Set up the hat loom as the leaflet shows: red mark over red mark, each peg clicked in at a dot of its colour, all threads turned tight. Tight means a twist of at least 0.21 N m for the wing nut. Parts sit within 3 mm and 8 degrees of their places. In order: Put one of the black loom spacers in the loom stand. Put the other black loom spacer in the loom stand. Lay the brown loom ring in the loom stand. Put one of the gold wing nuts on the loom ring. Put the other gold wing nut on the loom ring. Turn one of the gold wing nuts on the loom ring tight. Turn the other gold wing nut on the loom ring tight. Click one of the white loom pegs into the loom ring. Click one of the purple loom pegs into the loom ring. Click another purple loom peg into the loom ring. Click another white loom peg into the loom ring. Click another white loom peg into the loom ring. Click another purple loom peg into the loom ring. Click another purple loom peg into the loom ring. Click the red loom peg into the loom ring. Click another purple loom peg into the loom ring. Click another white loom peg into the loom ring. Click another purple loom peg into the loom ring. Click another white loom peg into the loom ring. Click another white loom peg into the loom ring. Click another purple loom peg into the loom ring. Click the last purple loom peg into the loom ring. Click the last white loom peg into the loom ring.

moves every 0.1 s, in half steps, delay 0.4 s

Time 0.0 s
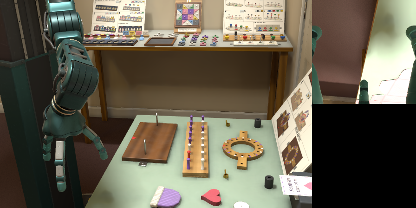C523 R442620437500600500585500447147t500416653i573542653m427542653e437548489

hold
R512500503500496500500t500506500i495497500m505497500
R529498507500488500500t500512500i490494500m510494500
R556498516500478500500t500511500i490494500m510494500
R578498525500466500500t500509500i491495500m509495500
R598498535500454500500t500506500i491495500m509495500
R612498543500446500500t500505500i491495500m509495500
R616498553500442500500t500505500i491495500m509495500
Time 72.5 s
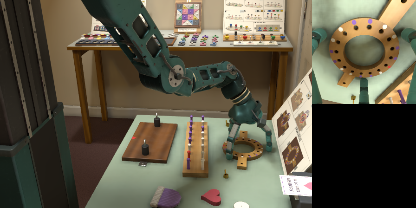C523 R561647496500600500403500524136t500424653i566538652m434538653e500570455

Rt500511500i490494500m510494500
Rt500509500i490494500m510494500
Rt500506500i490494500m510494500
Rt500502501i489494501m510494501
Rt500512502i478487501m522487501
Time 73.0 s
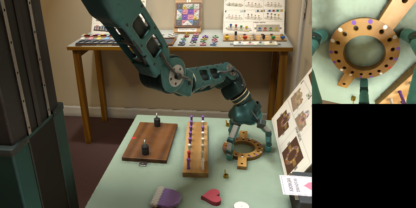C523 R561647496500600500403500524126t500429653i562536653m438536653e500570455

Rt500521502i468481499m532481499
Rt500521501
R500492500
R496480499
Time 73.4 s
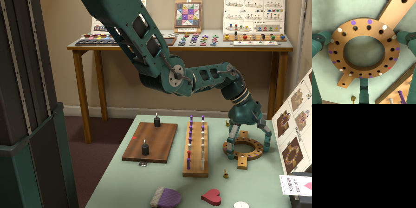C523 R561647496500600500403500524118t500432653i558534652m442534652e500570455

R484456504
R464436508
R430436517500498500500
R399446525
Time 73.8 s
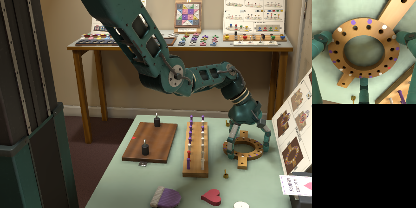C523 R561646496500600500403500524116t500433654i558533653m442533653e499570454

R383460528498498499500
R381470530
R379474529499498502500
R381474530
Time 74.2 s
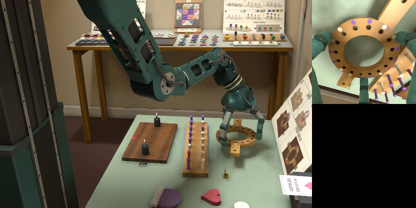C523 R547632499500600500403500523116t500433654i558533653m442533653e489575451

R381474530499498502500
R381474530499496502500
R388478528
R401484525
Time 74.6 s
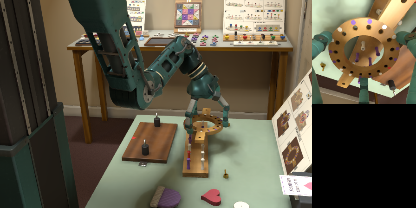C523 R524627505501600500402501522116t500433654i558533653m442533653e479578449

R421496521
R444508515499498502500
R471516508
R491518504
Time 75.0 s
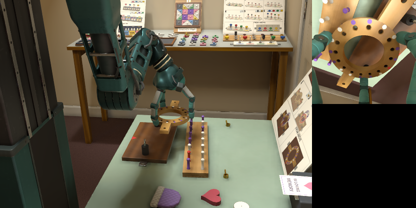C523 R497621512501600500402501520116t500433654i558533653m442533653e471578451

R498512499
hold
hold
hold
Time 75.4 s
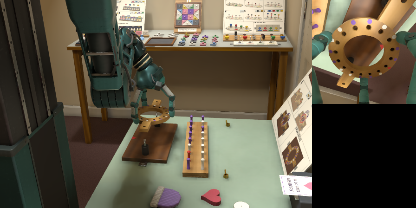C523 R489624514500600500402500519116t500433654i558533653m442533653e469578452

R499512502
R501522504
R499524502
R500520500i469481498m531481498
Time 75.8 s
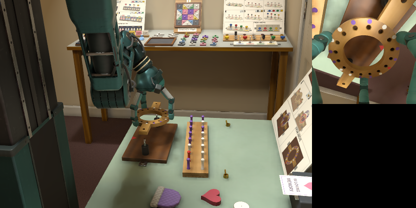C523 R489625514500600500402500519116t500433654i558533653m442533653e469578452

R500518500
R500514500
R500508500t500519500i469480498m531481498
hold
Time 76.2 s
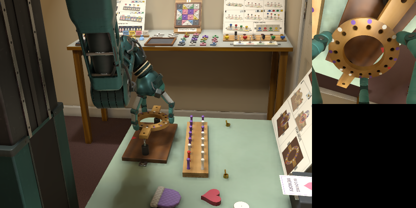C523 R489629514500600500402500519116t500433654i558533653m442533653e469578452

hold
R500500500i469480498m531481498
R500500500501500498500i468480498m531481498
R500502500i469480498m531481498
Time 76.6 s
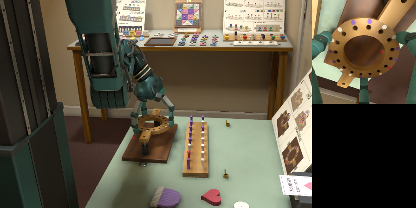C523 R489631514500600500402500519116t500433654i558533652m442533653e469578452

R500508500i469480498m531481498
R500512500i469480498m531481498
R500512500i469480498m531481498
R500508500i469480498m531481498
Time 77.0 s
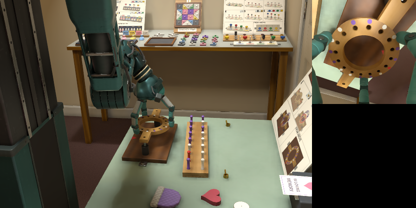C523 R489632514501600500402501519116t500433654i558533653m442533653e469578451

R500506500500498500500i468480498m531481498
Ri469480498m531481498
R500504500i469480498m531481498
Ri469480498m531481498
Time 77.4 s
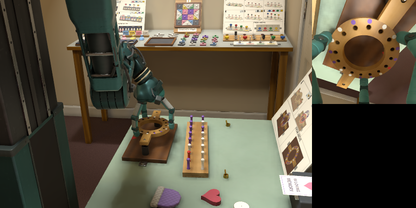C523 R489634514501600501402501519116t500433654i558533653m442533652e469578451

R499496502i469480498m531481498
R499494502i468480498m531481498
R499498502i469480498m531481498
Ri469480498m531481498
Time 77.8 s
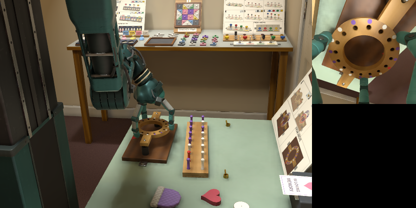C523 R489634514501600500402501518116t500434654i558533653m442533653e469578451

Ri469480498m531481498
Ri469480498m531481498
Ri469480498m531481498
R500502500i469480498m531480498
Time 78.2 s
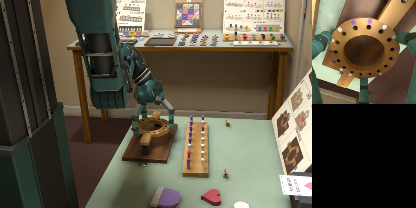C523 R489634514501600500402501518116t500433653i558533652m442533653e469578451

Ri469480498m531480498
Ri469479498m531480498
Ri469479498m531480498
R500504500i469479498m531480498
R500510500i469479498m531480498
R500510500i469479498m531480498
R499506502i469479498m531480498
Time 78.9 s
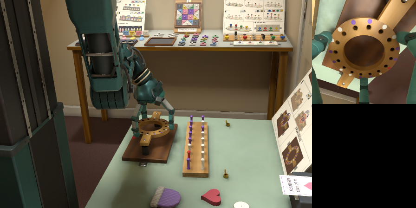C523 R489634514501600500402501518116t500433653i558533653m442533653e469578451

Ri469479498m531480498
R500502500i469479498m531480498
Ri469479498m531480498
Ri469479498m531480498
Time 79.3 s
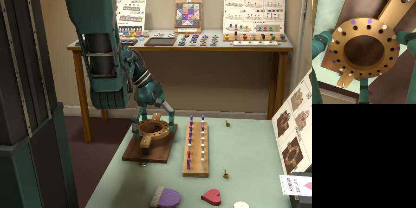C523 R489636514501600500402501518116t500433653i558533652m442533653e469578451

Rt500518500i473482499m526483499
Rt500513502i478485501m522486501
Rt500503502i490493504m510493504
Rt500491501i502500503m494503503
Rt500485499i514508500m487507500
Rt500488498m489506498
Rt500492498i511506497m490506497
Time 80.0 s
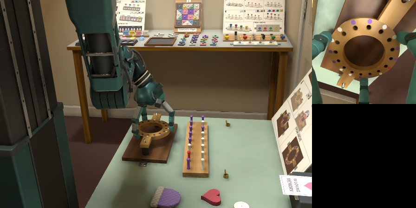C523 R489636514501600500402501518118t500433654i558534653m442534653e469578451

Rt500495499
Ri502501499
hold
R500494500t500509500i496498500m504498500
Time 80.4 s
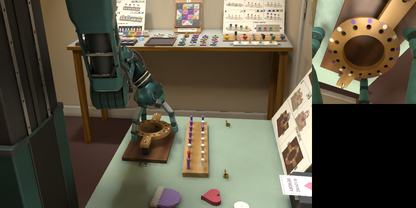C523 R489636514501600500402501518147t500418653i572541653m429541653e469578451

R500482500t500513500i490494500m509495500
R502470499t500512500i489494500m510494500
R506462493500498500500t500508500i490494500m510494500
R515462486500496500500t500505500i490494500m510494500
